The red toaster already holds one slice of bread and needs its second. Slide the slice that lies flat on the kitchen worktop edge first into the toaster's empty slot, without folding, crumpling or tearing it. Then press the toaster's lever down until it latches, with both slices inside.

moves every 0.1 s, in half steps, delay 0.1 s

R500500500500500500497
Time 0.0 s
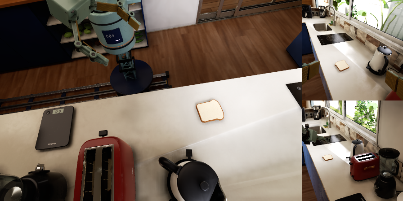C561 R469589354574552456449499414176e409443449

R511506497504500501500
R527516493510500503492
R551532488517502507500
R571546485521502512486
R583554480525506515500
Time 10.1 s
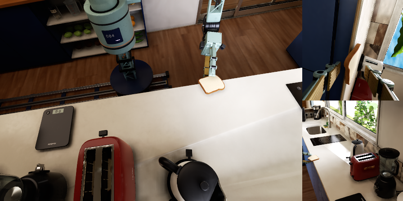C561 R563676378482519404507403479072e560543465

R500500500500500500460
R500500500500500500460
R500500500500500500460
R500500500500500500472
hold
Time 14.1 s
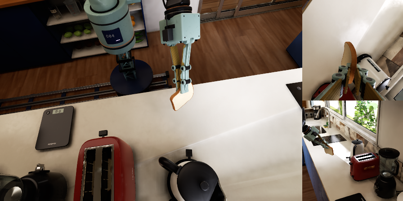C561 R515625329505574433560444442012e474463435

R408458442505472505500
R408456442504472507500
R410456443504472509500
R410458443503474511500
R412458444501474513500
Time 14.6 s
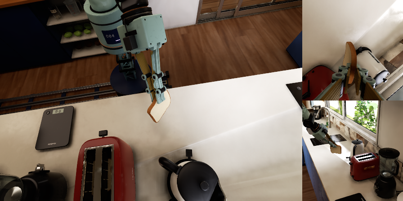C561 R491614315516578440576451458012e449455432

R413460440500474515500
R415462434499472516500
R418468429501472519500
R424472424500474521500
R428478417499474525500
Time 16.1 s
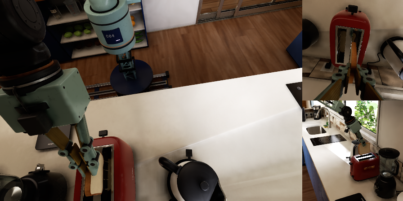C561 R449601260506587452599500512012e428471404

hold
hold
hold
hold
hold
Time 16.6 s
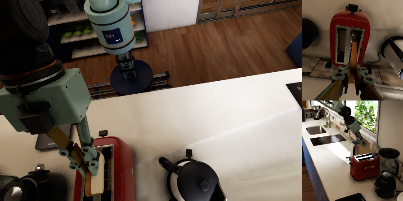C561 R449601260505587450599500511012e428471404

hold
hold
hold
hold
R507518498501500498500
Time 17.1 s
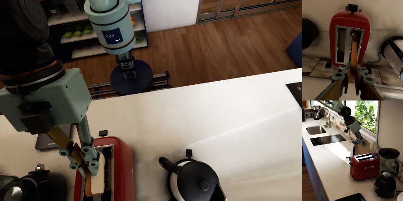C561 R449601260505587450599500511012e428471404

R512538495499500496500
R512554495500502494500
R506554500500502492500
R504550501500500494500
R502550501502498494500
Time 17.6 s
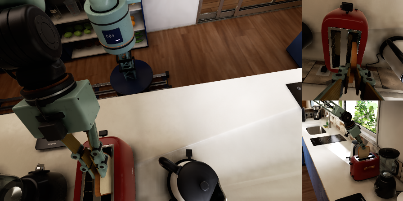C561 R451611259509587451599496510012e429474400

R502544501
R499538502
R500536500
R500530500498500499533
R500516500
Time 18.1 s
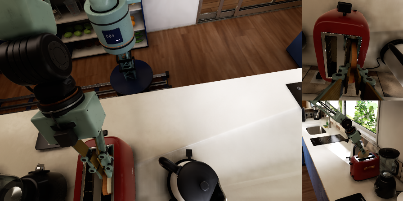C561 R451622259511587451599494511012e428479395

R501504502500500500500
hold
hold
hold
hold
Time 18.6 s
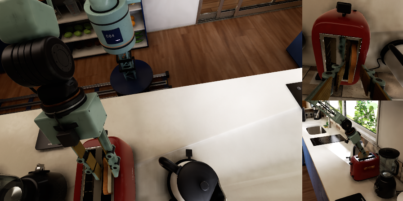C561 R451623259511586451599494511045e429480395

hold
R496496520
R493490546498500501500
R491480576493498502500
R485478596493498504478
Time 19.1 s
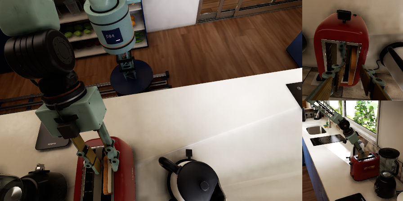C561 R450621268511585449599495512045e428474401

R470482604493498504500
R458484604493500504460
R447494597495502505464
R449508585497502503500
R463536556
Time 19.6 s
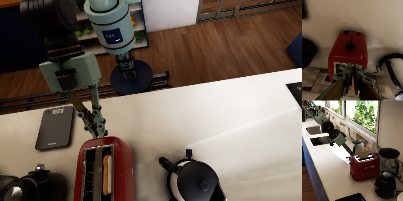C561 R442618291508581442599499512000e425461416

R478562527
R488574505504498501500
R494570500
R498560499
R500562500
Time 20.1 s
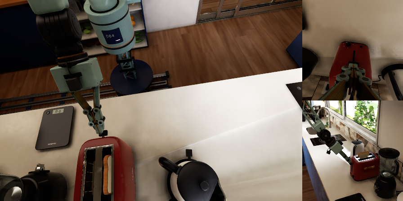C561 R438635297508581442599499512000e424466409

R501560498
R501564498
R501560498
R501552498
R501546498504500501500
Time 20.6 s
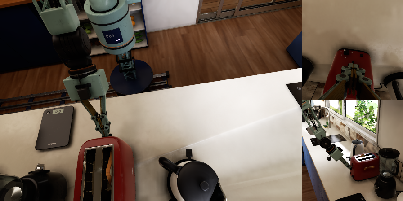C561 R438647297508580441599499512000e425473401

R501542498
R501526498
hold
hold
hold
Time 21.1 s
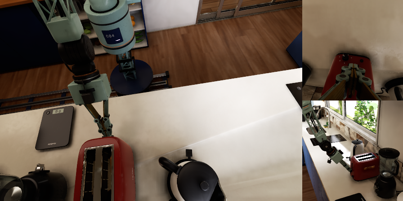C561 R438652297507581442599500512000e425477397

hold
R500486506
R498464516500500500511
R497432530
R495410540498500499540
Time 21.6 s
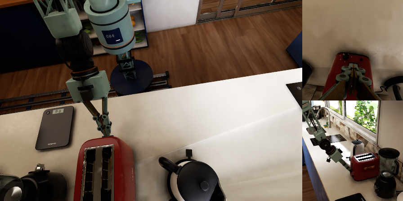C561 R437646300507581442599500512000e425472402

R495398546498500499540
R495396546498500499540
R496398544498500499540
R496402543498500499540
R496416536498500499540
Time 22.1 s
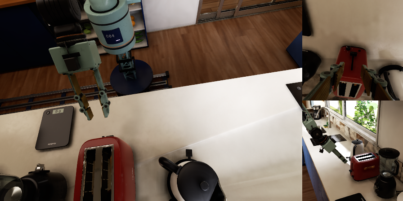C561 R436622311508579439599500512058e422457422

R499438527498500499540
R498468514500500500540
R499490504500500500536
hold
hold
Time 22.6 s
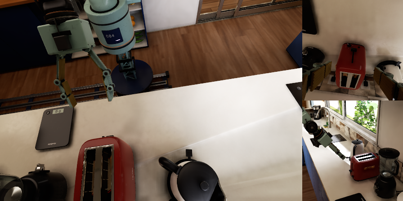C561 R435611315508578438599500512129e421449436

hold
hold
hold
hold
hold
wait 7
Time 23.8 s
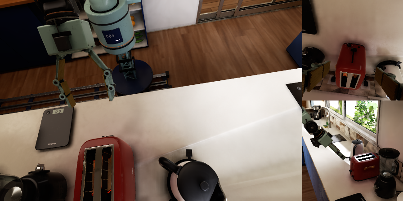C561 R436611315508578438599500512130e421449435

hold
hold
hold
hold
hold
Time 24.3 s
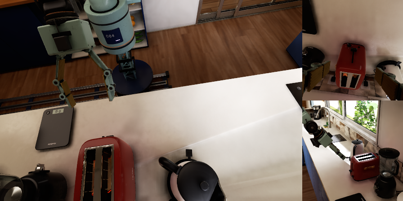C561 R436611315508578438599500512130e421449435

done
